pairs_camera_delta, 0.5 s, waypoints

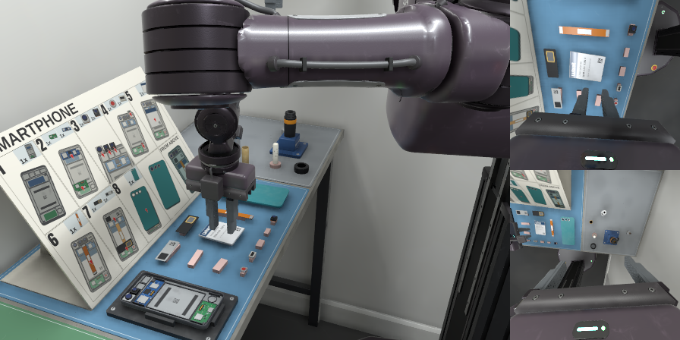R 41 -343 969, 1 88 48, 17 -48 86, 110. L -58 97 829, 0 87 48, 94 17 -31, 24. Base. Camera 548, -1 -88 -48

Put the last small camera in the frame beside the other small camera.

R: position x=+0 y=+0 z=+1 | L: position x=+93 y=-31 z=+82 rotation rx=-0.1 ry=-0.4 rz=-0.3 | base forward=+0 left=+0 turn_left=+0.0
